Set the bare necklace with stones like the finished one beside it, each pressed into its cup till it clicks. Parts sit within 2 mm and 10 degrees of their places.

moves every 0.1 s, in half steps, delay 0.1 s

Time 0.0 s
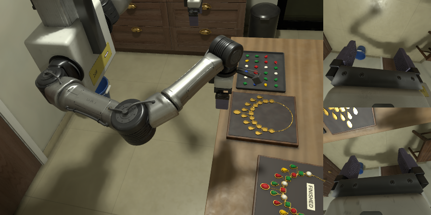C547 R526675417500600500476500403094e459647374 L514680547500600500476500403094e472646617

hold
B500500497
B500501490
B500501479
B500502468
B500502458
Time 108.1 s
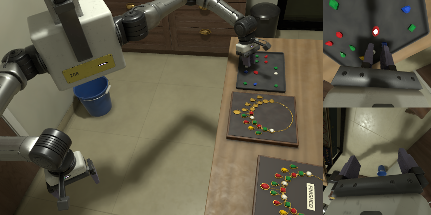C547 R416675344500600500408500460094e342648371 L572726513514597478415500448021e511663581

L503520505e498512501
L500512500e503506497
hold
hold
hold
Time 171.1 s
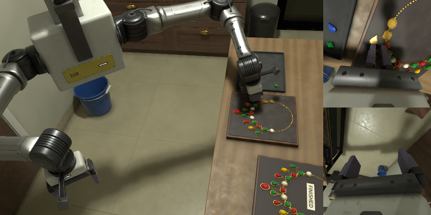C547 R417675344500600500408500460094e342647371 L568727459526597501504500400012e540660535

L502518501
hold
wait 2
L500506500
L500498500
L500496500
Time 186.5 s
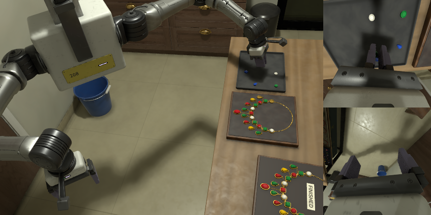C547 R416675344500600500408500460094e342647371 L582720500523597488451501413012e521659571

L481500392e543506436
L483500392498502499500
L483502392
L483506403
L484510416
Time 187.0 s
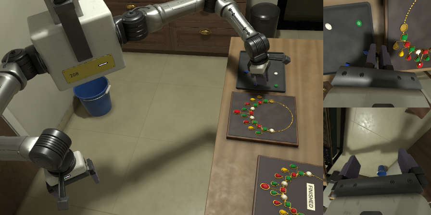C547 R416675344500600500408500460094e342647371 L577721472523596487450500413012e533660553

L488512438
L492512458
L498514480
L500516494
L500512500
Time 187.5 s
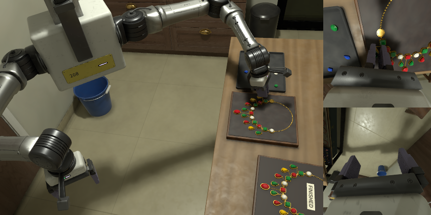C547 R416675344500600500408500460094e342647371 L575724460523596487450500413012e538659541

hold
hold
hold
L502504501
L502508501
L500512500
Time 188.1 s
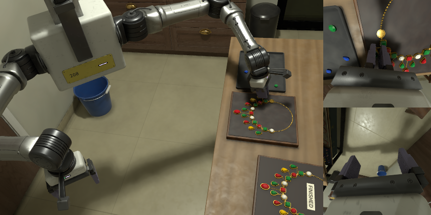C547 R416675344500600500408500460094e342647371 L575726460523596487450500413012e538659541

L500510500
L500508500
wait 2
L502510501
L502514501
L502516501
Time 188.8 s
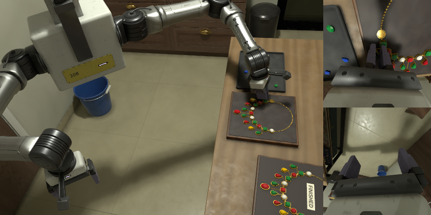C547 R417675344500600500408500460094e342647371 L575727460523597487450500413012e538660540

L502518501
hold
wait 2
L502506501
L502498501
L500496500
